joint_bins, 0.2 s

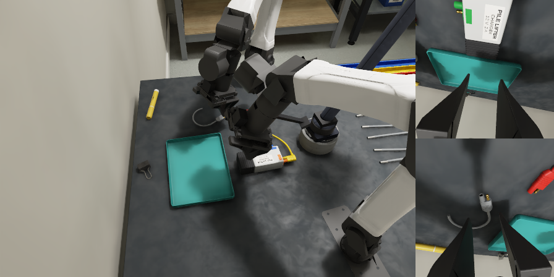R joints 41 -17 137 41 99 17, 237 -163 42, 34 10 -93, -38 92 -4, 40. L joints 63 -2 114 50 110 51, 223 35 94, 44 -11 -89, 17 98 -4, 42. Camera 413 436 700, -13 -60 -79, -96 26 -4

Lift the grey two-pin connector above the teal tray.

129 132 137 113 128 131 126 128 128 128 128 128 128 143
